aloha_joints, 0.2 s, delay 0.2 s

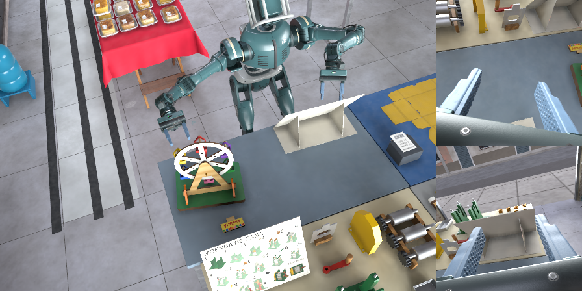R joints 83 69 -36 52 -85 51 -33, 597 -646 472, 99 3 -15, 3 -100 -1, 64. L joints 112 27 -82 82 -97 69 32, 608 51 424, 65 -34 -68, -46 -89 0, 68. Torso joints 334. Base. Camera 1560 -719 1631, -59 14 -79, 34 94 -9
[1.954, 0.477, -1.438, 1.434, -1.686, 1.200, 0.562, 0.62, 1.440, 1.202, -0.630, 0.912, -1.480, 0.890, -0.572, 0.59, 0.334, 0.000, 0.000, 0.000]

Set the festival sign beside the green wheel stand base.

[1.955, 0.477, -1.438, 1.435, -1.686, 1.201, 0.563, 0.62, 1.439, 1.203, -0.629, 0.913, -1.478, 0.890, -0.573, 0.59, 0.334, 0.000, -0.071, 0.069]
